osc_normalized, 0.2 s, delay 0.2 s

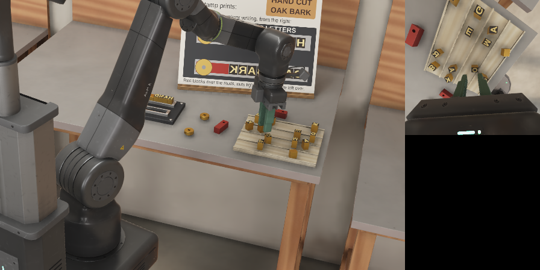R 550 -212 912, 0 0 -100, -68 -73 0, 24. Camera -921 -749 1800, 77 38 -52, 48 -88 7

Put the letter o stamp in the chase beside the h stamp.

[0.001, 0.003, -0.027, 0.005, -0.011, -0.016, 0.56]
